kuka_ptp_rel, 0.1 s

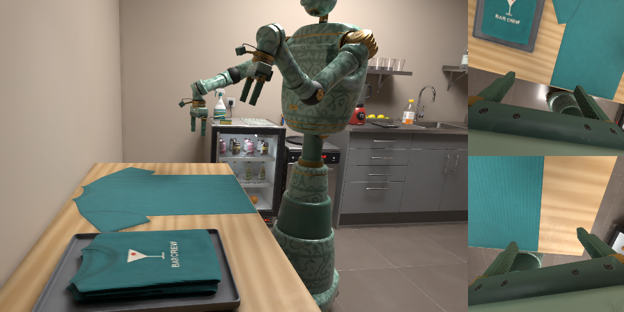R joints 50 44 -66 78 92 -95 59, 473 -317 221, 0 0 -100, 0 -100 0, 110. L joints 49 2 8 85 73 -159 47, 565 280 434, 29 -8 -95, -29 -96 -1, 110. Torso joints 544. Base. Camera 1170 1249 523, -49 -84 -24, -87 49 5

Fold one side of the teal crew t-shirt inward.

R: PTP_REL {A1 0.03, A2 -0.12, A3 0.01, A4 -0.27, A5 0.01, A6 0.02, A7 -0.16}
L: PTP_REL {A1 0.22, A2 0.15, A3 -0.22, A4 -0.40, A5 -0.18, A6 0.44, A7 -0.19}
SET_base({forward 7.6, left 0.4, turn_left -2.27})
